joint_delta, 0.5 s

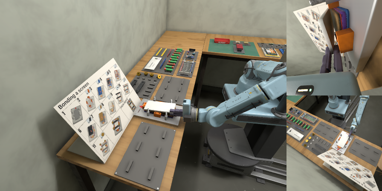R joints -85 62 -48 104 -112 43 69, 557 382 45, 98 -13 -12, -12 2 -99, 7. Torso joints 425. Base. Camera 582 1012 619, 15 -79 -60, -99 -17 -3

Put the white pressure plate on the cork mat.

R567392579485660364323519 B500500500
